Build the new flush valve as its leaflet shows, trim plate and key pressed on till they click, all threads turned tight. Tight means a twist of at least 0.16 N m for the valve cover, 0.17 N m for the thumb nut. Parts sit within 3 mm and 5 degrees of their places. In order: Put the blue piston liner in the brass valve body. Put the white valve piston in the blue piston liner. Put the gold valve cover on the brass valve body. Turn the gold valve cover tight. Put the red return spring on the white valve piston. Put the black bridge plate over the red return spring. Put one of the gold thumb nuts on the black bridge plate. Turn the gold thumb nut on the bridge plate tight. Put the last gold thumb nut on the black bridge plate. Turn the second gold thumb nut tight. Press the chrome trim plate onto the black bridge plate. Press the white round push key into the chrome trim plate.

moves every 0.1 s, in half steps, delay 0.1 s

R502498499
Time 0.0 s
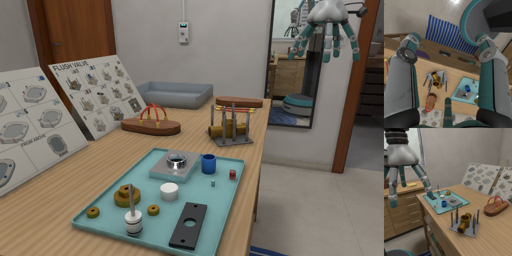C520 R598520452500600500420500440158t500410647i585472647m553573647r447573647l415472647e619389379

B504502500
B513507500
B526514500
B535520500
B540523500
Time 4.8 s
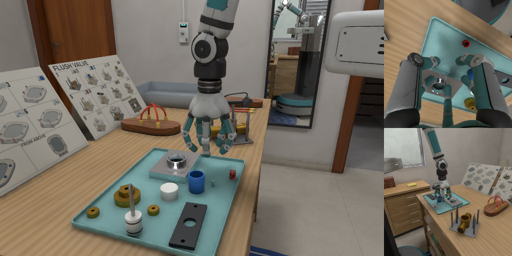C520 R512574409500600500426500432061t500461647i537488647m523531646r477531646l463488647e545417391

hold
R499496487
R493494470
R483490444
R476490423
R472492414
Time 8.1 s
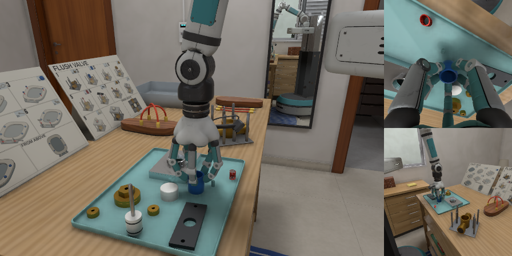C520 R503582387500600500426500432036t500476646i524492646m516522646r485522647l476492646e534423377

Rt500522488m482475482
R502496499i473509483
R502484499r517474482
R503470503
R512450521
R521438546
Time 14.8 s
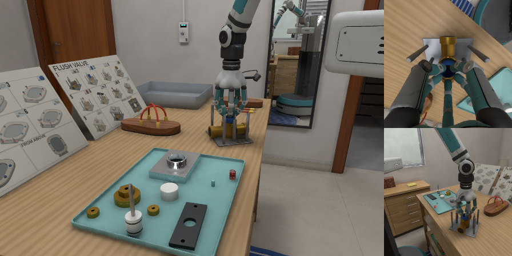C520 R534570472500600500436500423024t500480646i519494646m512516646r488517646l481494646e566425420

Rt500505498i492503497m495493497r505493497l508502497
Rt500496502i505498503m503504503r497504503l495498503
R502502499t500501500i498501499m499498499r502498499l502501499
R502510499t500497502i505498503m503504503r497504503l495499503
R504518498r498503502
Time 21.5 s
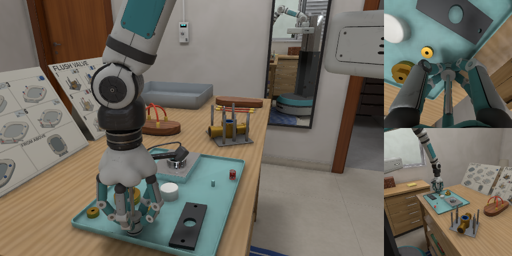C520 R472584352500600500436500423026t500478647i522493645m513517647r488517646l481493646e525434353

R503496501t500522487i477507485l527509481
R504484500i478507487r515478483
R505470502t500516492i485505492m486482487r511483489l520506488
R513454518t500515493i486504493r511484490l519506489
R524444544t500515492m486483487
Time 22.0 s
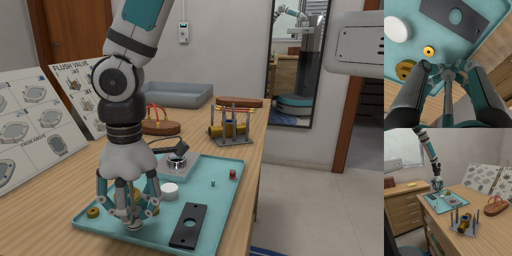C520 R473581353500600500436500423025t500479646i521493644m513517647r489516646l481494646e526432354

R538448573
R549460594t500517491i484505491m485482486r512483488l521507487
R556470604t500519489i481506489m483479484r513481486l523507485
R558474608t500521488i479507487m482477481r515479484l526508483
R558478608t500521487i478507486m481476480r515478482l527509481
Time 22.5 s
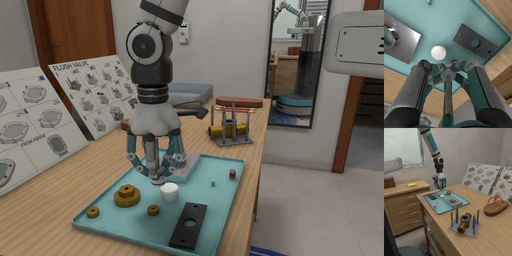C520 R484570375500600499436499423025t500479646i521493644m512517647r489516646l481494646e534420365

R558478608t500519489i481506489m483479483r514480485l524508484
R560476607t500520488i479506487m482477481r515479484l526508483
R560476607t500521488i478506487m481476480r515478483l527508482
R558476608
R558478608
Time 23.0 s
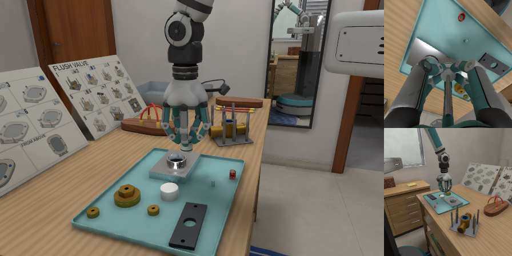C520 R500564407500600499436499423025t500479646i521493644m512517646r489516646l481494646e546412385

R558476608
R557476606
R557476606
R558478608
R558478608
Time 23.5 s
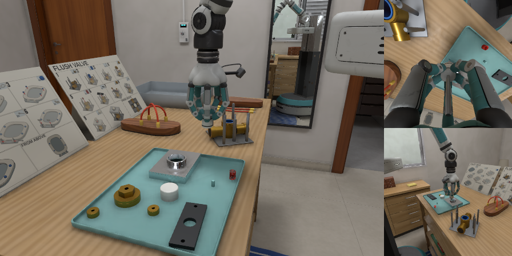C520 R513559433500600499436499423025t500479646i521493644m512517646r489516646l481494646e555410396

R558476608t500516491i485504492m485482486r511484489l520506488
R558478608t500517491i483504491m484480485r512482488l522507487
R559486605t500516491i485504492m485482486r511484489l520506488
R551502593t500516492i486503493m486482487r510484490l519506489
R543520579t500517491i484504492m485481486r511483489l521507488
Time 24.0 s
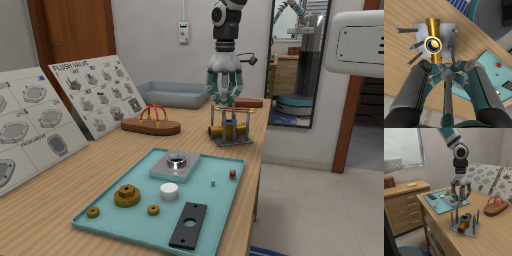C520 R528554461500600499436499423025t500479646i521493644m512517647r488516646l481493646e566412408

R532540556t500518490i483504490m484480484r512482487l522507486
R520554535t500519489i482505489m483479483r513481486l524508485
R509548516t500521488i479506488m482477481r515479484l526508483
R504534505t500522487i478506487m481476480r515478483l527509482
R502516499
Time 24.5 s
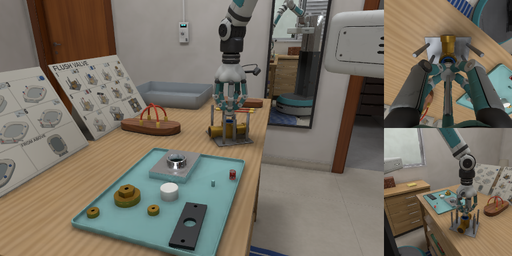C520 R534565473500600499436499423025t500479646i520493644m512517646r488516646l481493646e567422419

Rt500516491i485503493m485482487r511484489l520507488
Ri486503493m486483487r511485490l520506488
hold
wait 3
R504504498
R504508498
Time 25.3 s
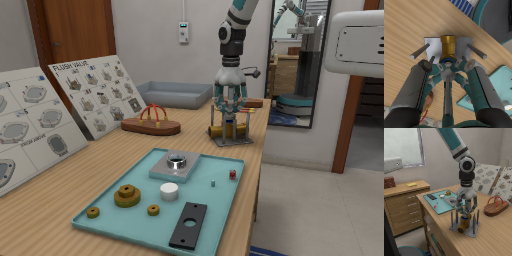C520 R534567473500600500436500423025t500479646i521493645m512517646r488516646l481493646e567424419

R504510498
R502510499
R502510499
R502508499
hold
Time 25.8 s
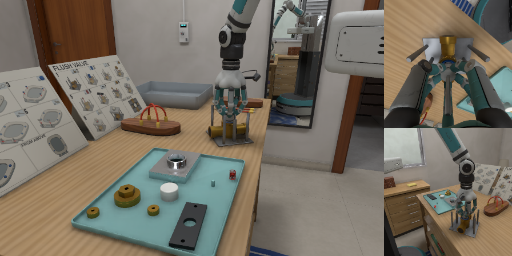C520 R534570473500600500436500423025t500479646i521493645m512517646r488516646l481493646e566426420

hold
hold
R504508498
R504516498
R504526498t500517491i484503492m485481486r511483489l521507488
R505532496t500519489i482504490m483479484r513481487l524508485
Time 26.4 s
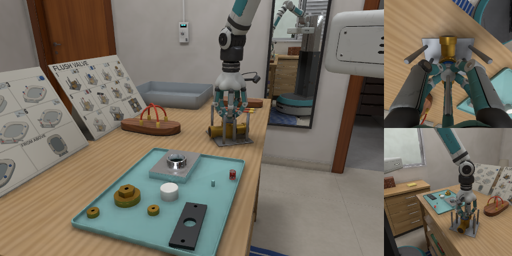C520 R534572473500600500436500423025t500479646i521493645m512517646r488516646l481493646e566427421

R505532496t500521488i479505488m482477481r514479485l526509483
R505524496t500522487i478505487m481476480r515478483l527509481
R504512498t500521488i477507485m483476481r517477482
R504504500t500516491i483506490m486481487r513482487l521507487
R504498500t500506497i494502497m495493496r505494496l508503496
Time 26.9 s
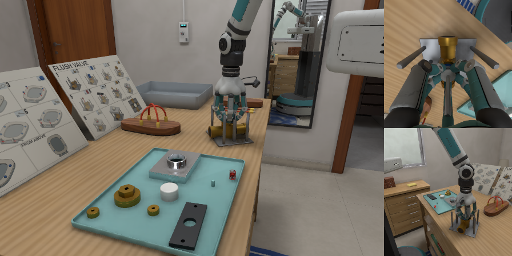C520 R534575472500600500436500423024t500479646i520493644m512517646r488516646l481494646e565430422

R504492500t500499500i500499500m500500501r499500500l500500501
R504478498i500499500m500500499l499500500
R504464498t500499500i500499500r500500499l500499500
R504470498t500499500i501500500m500500499l500500499
R504488498t500497500i503499501m502503500r498503500l497499500
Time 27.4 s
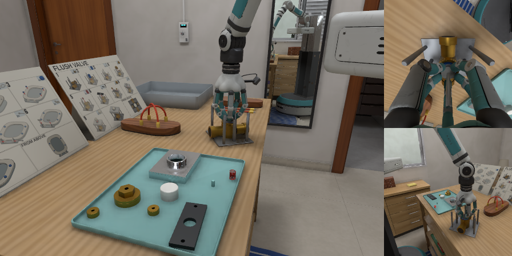C520 R534571473500600500436500423028t500478646i521493645m513518646r487517646l480493647e566426421

Rt500497500i504499501l496499500
Rt500497500i503499501
Ri502500501
Ri500500501m501501500
R502496499t500504500i499501501m498498500r502498500l503501500
R502494499i496501500m498497500r502497500l504502500
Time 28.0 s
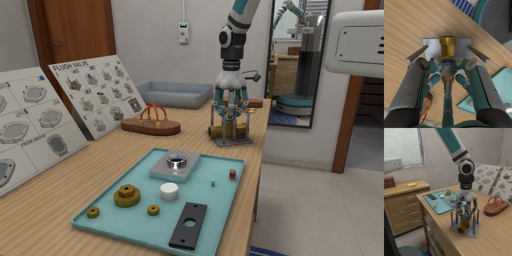C520 R534570472500600500436500423035t500474646i525492646m515521646r485520646l476492646e566426420

R502490499t500505500i496501500l504502500
R502490499t500505500i495502500m498496500r502497500l505502500
R502490499t500505500i496502500m498496500r502497500l505501500
R504490498t500505500i495502500m497496500r502497500l505501500
R502490499t500505500i495501500m497496500r503497500l505501500
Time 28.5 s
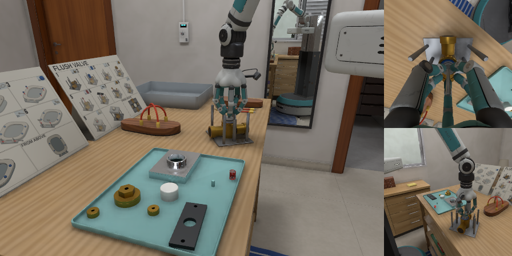C520 R534568473500600500436500423024t500481647i520494647m512516646r488517646l482494647e567424420

R502490499t500505500i495501500m497496500r503497500l505502500
R502490499t500505500i495501500m497496500r503496500l505502500
R504490498t500505500i495502500m497496500r502496500l505502500
R504492498t500505500i495502500m497496500r503496500l506502500
Rt500505500i495502500m497496500r503496500l506502499
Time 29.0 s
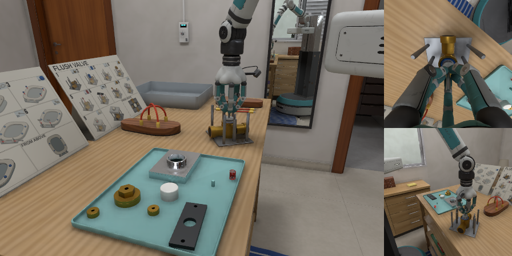C520 R534566473500600500436500423011t500488647i514495647m508511647r491512647l488497647e567423419

R502498499t500506500i494502500m497495500r503496500l508502502
Rt500500499i492502500m496494500r503495499l502500498
R501506497t500503498i491502500m498497498r501498499l505502497
R503518497t500513492i483505488m490485488r509487490l520507486
R504528498t500523486i472509476m483476477r516478480l532511475
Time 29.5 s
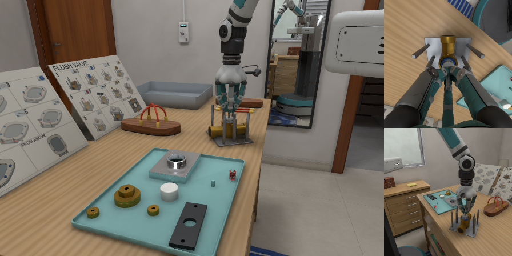C520 R534566472500600500436500423005t500490648i510497650m506508649r494509648l490497649e567423419

R504540498t500528480i466511464m478470468r521471470l540513464
R503544497t500526480i466510467l538513465
R504540494t500525481i467509469
R504528494i467509470m478471469l537513466
Rt500526481i466510469l537512467
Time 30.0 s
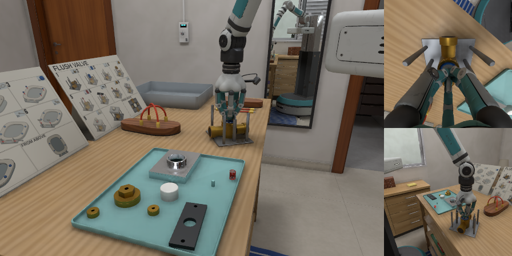C520 R534573473500600500436500423001t500493646i508498647m506507647r495508646l493498648e566428421

hold
hold
R503514497
R503504497t500520486i473508478m483477478r516478480l529510477
R501502497t500507496i490503494m493491494r506492495l511504494
Rt500499500i500501500m499500500r500499500l500500499
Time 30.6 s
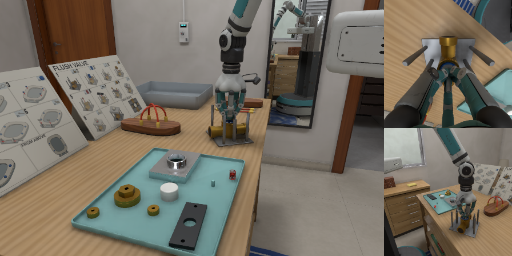C520 R534573473500600500436500423002t500493647i508498647m506507647r494508646l493497648e566428421

Ri500500499m500501500r499500500l499500500
Rt500500499i500500499r499500499
Rt500500499i500500499m500501499r500501499l500500499
Rt500498499i502500499m501502499r499502499l498499498
R504500498t500494499i506498499m503505499r496506500l493497498
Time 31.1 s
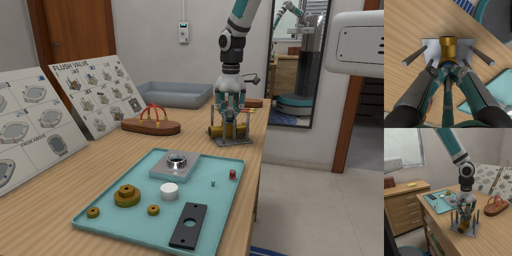C520 R534573473500600500436500423006t500490647i511497647m508509647r493509646l490497649e566428421

Rt500490499i508497499m505508499r494509500l490497497
Rt500492500i506497500m503505500r496506501l492497499
Rt500497501m501502501r498502501l496499501
Ri500500501r501499501l500500502
Rm499499500r501498500l501501501
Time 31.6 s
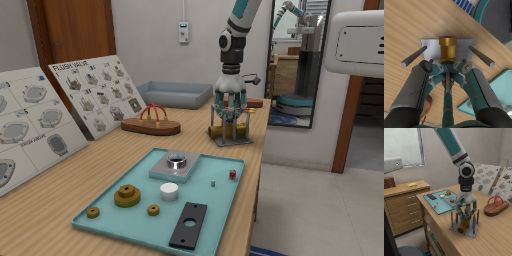C520 R534573472500600500436500423023t500481647i518494646m511515647r488516646l481494646e566428421

hold
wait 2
R502484499
R502468499
R502444499
R501426497
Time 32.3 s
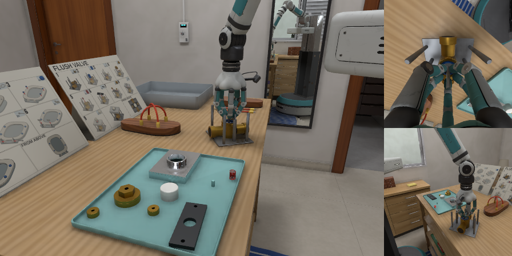C520 R534570472500600500436500423020t500482647i517495647m511514647r489515646l482495647e566425420

R494430487500498500500
R481446473500494500500t500499500i502499500m501501500r499501500l499499500
R463470447500490500500t500495500i505498500m503504500r497504500l496498500
R444490425500486500500t500492500i508497500m505507500r495506500l493497500
R433508405500482500500t500490500i510497500m506509500r494509500l490497500
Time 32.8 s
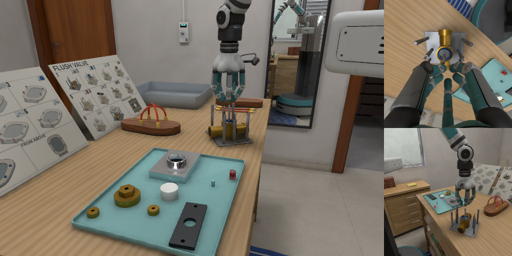C520 R530555467500600500439500421023t500481647i518494647m511515646r488516646l481494647e567415412

R428514401500480500500t500489500i511496500m507510500r493509500l489497500
R428520399500480500500t500490500i511496500m507509500r494509500l489497500
R428522401498480501500
R430524400498480501500
R430524400498480501500
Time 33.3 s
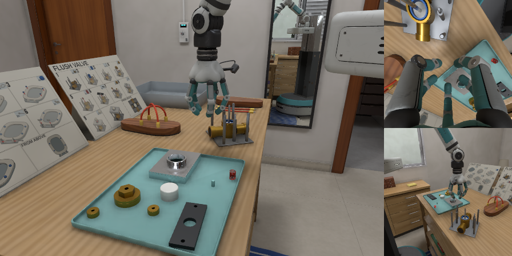C520 R508560438500600500456500410053t500465647i533489647m521528646r480528646l467489647e552415398

R428522401498482501500m500501500
R428522401501482502500
R428522401501480502500
R430522400498480501500
R431522402498480501500
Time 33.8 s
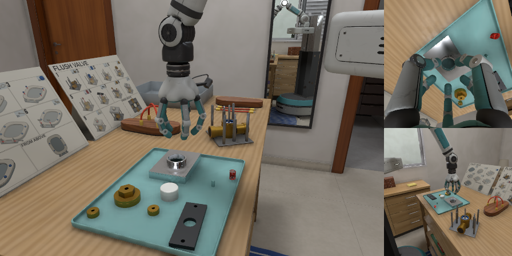C520 R491566414500600501471501404055t500465647i534489647m521529646r479529646l466489647e542419388

R429522403498480501500
R428522401499480503500
R429524403499482503500
R439524414500484500500
R451524430500486500500
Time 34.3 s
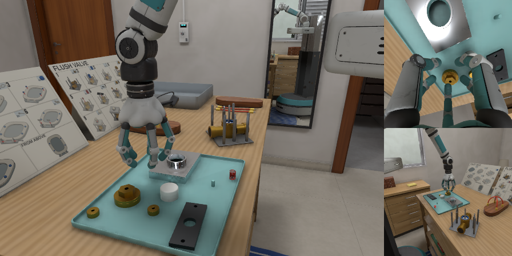C520 R471573388500600500488500401055t500465647i534489647m521529646r479529646l466489647e530428373

R470524454499490503500
R486522478
R497510493
R501502497
R502498499500500500500
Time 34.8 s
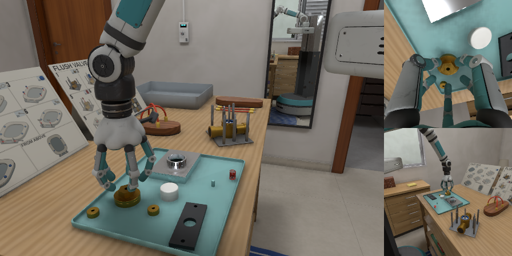C520 R463579377500600500496500400055t500465647i534489647m521529646r479529646l466489647e526435367

hold
hold
R504508500t500503500i498501500m499499500r501499500l502500500
R505518502t500502500m500499500r500499500
R503524501t500506498i493503498m496494498r504494498l508502498
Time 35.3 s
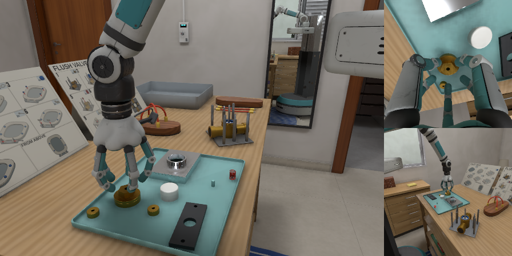C520 R463580377500600500496500400055t500465647i534489647m521529646r479529646l466489647e525436367

R503522501t500502500i499501500m500499500r500499500l501501500
R502514499t500505500i496501500m498497500r502498500l503501500
Ri497501501m498498501r502498501l503501501
Rt500505500i496501500l504501500
R504498500t500505500i495501500m497497500r502497500l505502500
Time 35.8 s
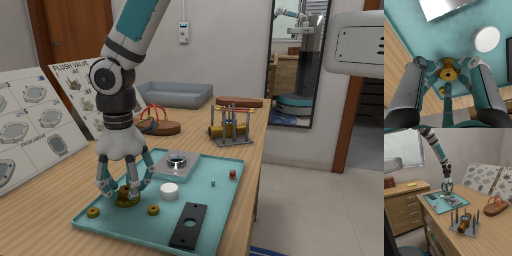C520 R463585377500600500496500400044t500472647i529491647m518525646r482525646l471491647e524440368

Rt500505500i495502500m497496500r503496500l505502500
Rt500501500i495502500m497496500l505502500
Rt500499500i495502500m498496500r502496500l505502500
Ri495502500m497496500r503496500l505502500
Ri499500500m500499500r503496500l501500500
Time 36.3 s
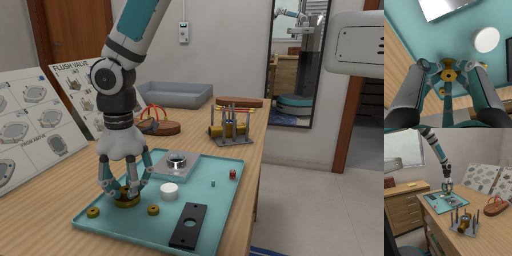C520 R463585377500600500496500400035t500475647i523493647m515521647r485521647l477493647e524440368

Rt500506497i491503495m495493496r505494496l509503495
Rt500513494i483505490m490487491r509487491l517505490
Rt500517492i476508486m486482487r513482487l523508486
R502494499t500515493i477507487l522507487
R502484499m488483489r512484489
R503468501
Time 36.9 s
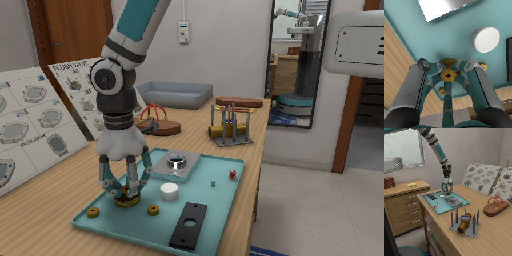C520 R463585377500600500496500400030t500478646i522494646m513519645r486518646l479493646e524440368

R512444512500498500500
R521426528
R541428552500494500500
R557442573500492500500
R569458589500490500500
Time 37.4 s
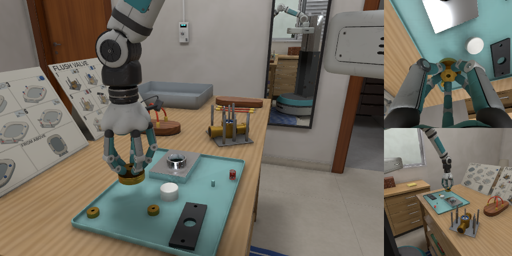C520 R467571383500600500498500400030t500478646i522494646m513519646r486519646l479493646e530428370

R574468596500488500500
R575474598500488500500
R575476598500488500500
R578476599499488498500
R578476599501488497500
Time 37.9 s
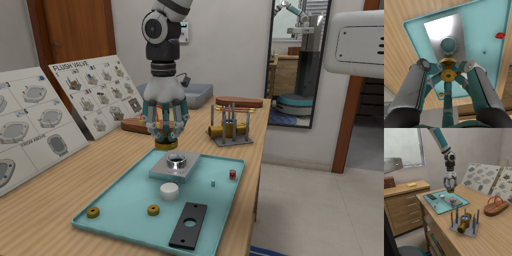C520 R488562411499600499509500400030t500478646i522494646m513519646r486519646l479493646e544416387

R576476599502488499500
R575476598502488499500
R575474598500488500500
R578476599500488500500
R576476599502490499500
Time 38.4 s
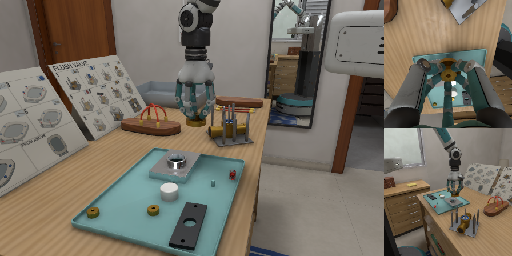C520 R508556437500600499520499402030t500478646i522494646m513519646r486519646l479493646e556412400

R576476599502490499500
R575476598502488499500
R574478596500488500500
R568484586500490500500
R556492571502492499500
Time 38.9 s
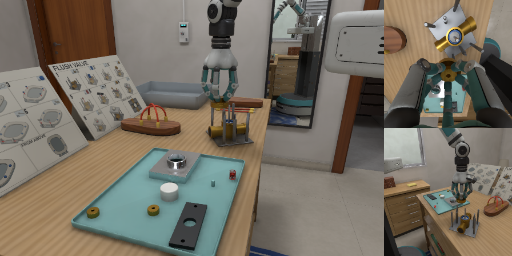C520 R525551461500600499530500404030t500478646i522494646m513519646r486518646l479493646e566412408

R539502546502494499500
R520508524t500515492i477505487r513485489l521507487
R508508507
R503502501
hold
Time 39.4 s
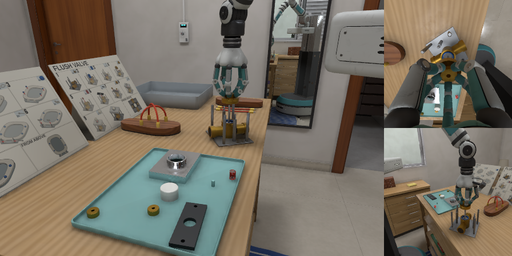C520 R534552473500600500534500406030t500478646i522493646m514519646r487519645l479494646e570414414

hold
hold
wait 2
R500506500r511484490l521506488
R500514500
R500518500
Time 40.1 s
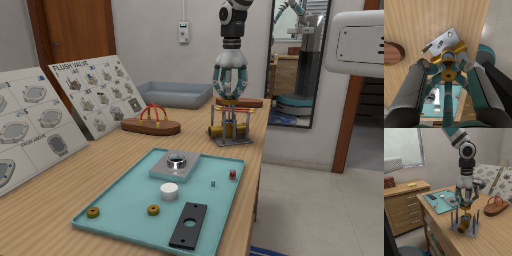C520 R534554473500600500534500406030t500478646i522493646m514519646r487519645l479494646e570415414

R502518499
R504516498
R504514498
R502508499
R502502499
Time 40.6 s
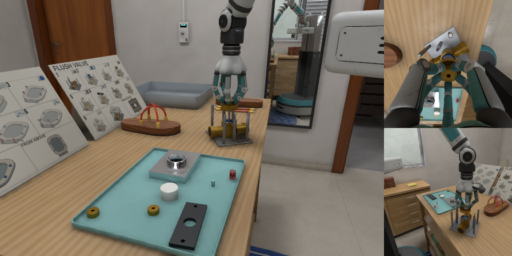C520 R534558473500600500534500406030t500478646i522493646m514519646r487519645l479494646e569418416

hold
hold
R503508501
R503520501
R502536499
R502542499
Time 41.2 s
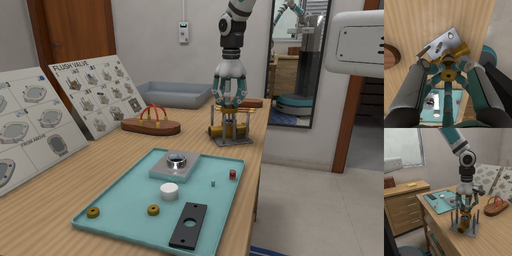C520 R534562473500600500534500406030t500478646i522493646m514519646r487519645l479494646e568420417

R504540498
R504530498
R504520498i478507487l521505488
R502514499
R502506499
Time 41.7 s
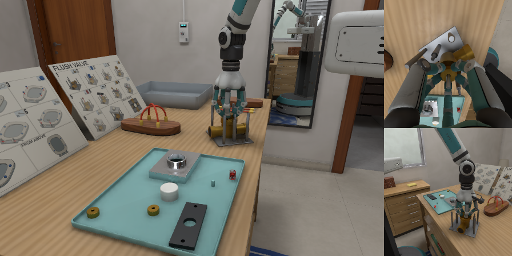C520 R534571473500600500534500406030t500478646i522494646m514519646r487519646l479494646e566426421

hold
hold
R502502499500524500500t500513493i480505489m489485491r510486492l519505490
R502502499500554500500i481505490m490486492r509488493l518504491
R502502499500580500500t500512494i482504490m490487492r508488493l517504491
